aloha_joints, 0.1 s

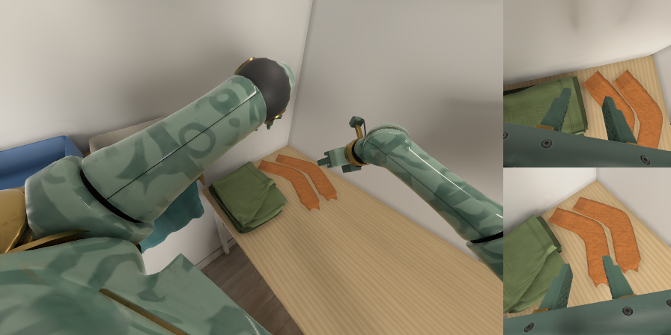R joints 76 7 -70 72 78 -72 32, 609 76 1072, 44 47 -77, 75 -67 2, 43. L joints 111 -13 132 54 -125 -56 42, 664 368 1083, 27 33 -90, 75 -66 -2, 44. Torso joints 398. Base. Head 34 43. Camera 115 47 1441, 60 41 -68, 57 -83 0
[1.934, -0.235, 2.312, 0.937, -2.190, -0.984, 0.735, 0.40, 1.335, 0.127, -1.223, 1.254, 1.363, -1.257, 0.564, 0.39, 0.398, 0.000, 0.000, 0.000, 0.600, 0.751]

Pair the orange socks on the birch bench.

[1.899, -0.201, 2.256, 0.819, -2.116, -1.053, 0.735, 0.40, 1.366, 0.111, -1.216, 1.190, 1.378, -1.243, 0.552, 0.39, 0.396, 0.000, 0.000, 0.001, 0.599, 0.751]
